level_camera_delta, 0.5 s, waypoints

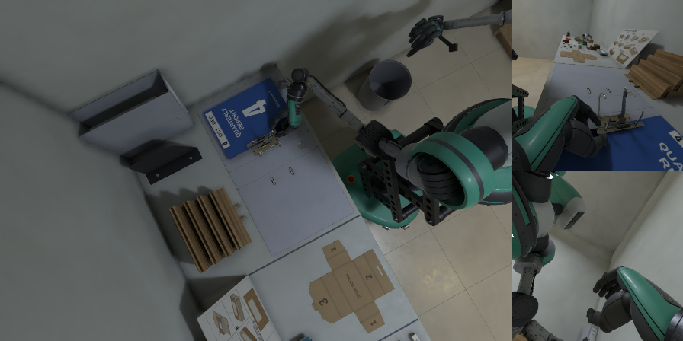R 505 990 520, -74 1 -68, 0 -100 -1, 30, tips 15 24 124, 21 70 125, 4 70 125, -12 70 121, -27 72 109. L 63 1180 301, -64 68 -37, -49 2 87, 7, tips 17 -32 124, 16 -63 125, 7 -44 64, -10 -42 58, -22 -41 52. Base. Camera 2008, -1 99 13, 100 1 0

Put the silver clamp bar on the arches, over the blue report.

R500500500 L503492502500500500508t497508501i499497500m500502508r500502507l501501506 B500500500
